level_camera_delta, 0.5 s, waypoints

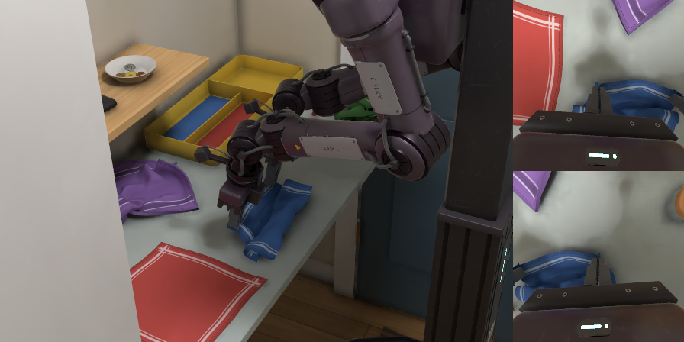R 0 954 1400, -21 98 5, 50 6 87, 3. L -75 951 1251, -17 98 15, 41 -7 91, 3. Base. Camera 995, -2 55 83, 100 3 0

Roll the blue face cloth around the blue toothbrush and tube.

R525484487510495526502 L529481484515509522502 B499500500
